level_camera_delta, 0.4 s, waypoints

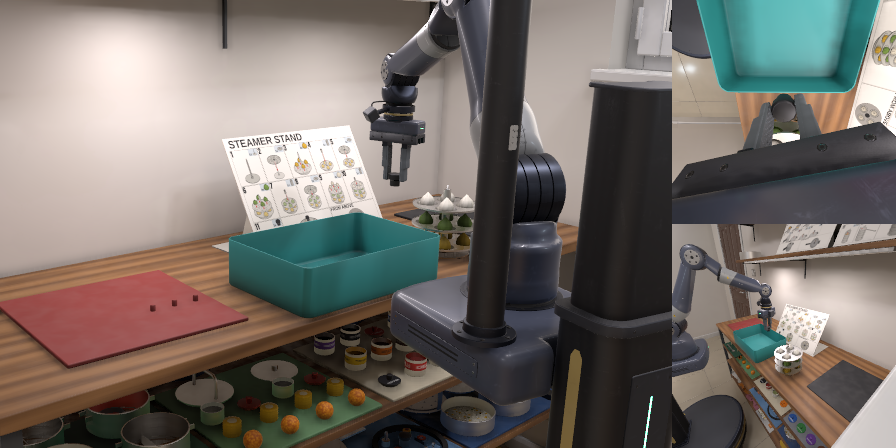R 138 330 1678, 0 100 0, -86 0 50, 28. Base. Camera 543, 1 26 97, 100 -3 0

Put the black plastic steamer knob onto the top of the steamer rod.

R593501587500498500472 B500500500
